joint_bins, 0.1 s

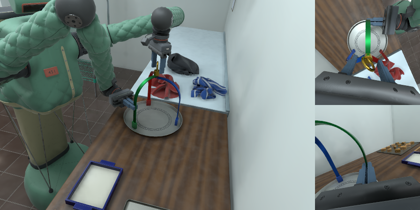R joints 129 -7 -134 133 46 -112 -22, 606 45 125, 97 -24 0, -24 -97 0, 3. L joints 113 46 -88 115 112 -100 -46, 642 162 290, 0 0 -100, -90 44 0, 58. Torso joints 544. Base. Camera 1115 -634 716, -41 72 -56, 84 54 8

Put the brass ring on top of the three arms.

128 128 128 128 128 128 128 0 131 128 124 128 129 129 171 134 128 128 128 128
